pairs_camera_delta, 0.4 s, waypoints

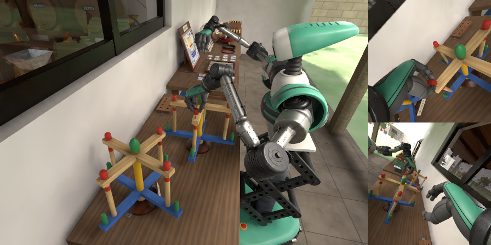R 108 -415 1232, -15 98 10, -47 2 -88, 38, tips 15 20 124, 24 74 125, 6 73 125, -10 40 66, -22 39 60. L 53 -59 913, 2 81 59, 83 32 -46, 16, tips 15 -31 124, 24 -60 125, 6 -63 125, -10 -43 56, -22 -41 51. Base. Camera 774, 2 -83 -56

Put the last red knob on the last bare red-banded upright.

R: position x=+0 y=+0 z=+0 grip=-1 thumb thumb_x=+0 thumb_y=+0 thumb_z=+0 index index_x=+0 index_y=+0 index_z=+0 middle middle_x=+0 middle_y=+0 middle_z=+0 ring ring_x=+0 ring_y=+0 ring_z=+0 little little_x=+0 little_y=+0 little_z=+0 | L: position x=+1 y=+5 z=+4 rotation rx=+0.1 ry=-0.1 rz=-0.2 grip=-15 thumb thumb_x=+1 thumb_y=-12 thumb_z=-3 index index_x=-1 index_y=+6 index_z=-2 middle middle_x=+0 middle_y=+6 middle_z=-2 ring ring_x=-1 ring_y=+0 ring_z=+1 little little_x=+0 little_y=+0 little_z=+0
